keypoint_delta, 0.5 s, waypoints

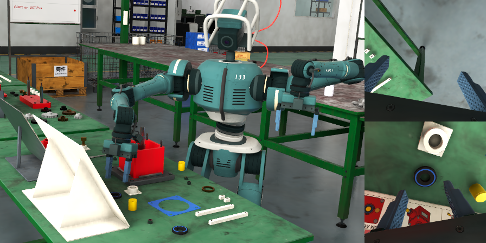R -190 585 1617, -7 98 -16, 90 0 -43, 58. L 411 401 1676, -1 100 0, 96 1 -27, 110. Base. Camera 654, 1 23 97, 100 -6 0

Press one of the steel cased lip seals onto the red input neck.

R497551490499500501498501501 L500500500 B500500500
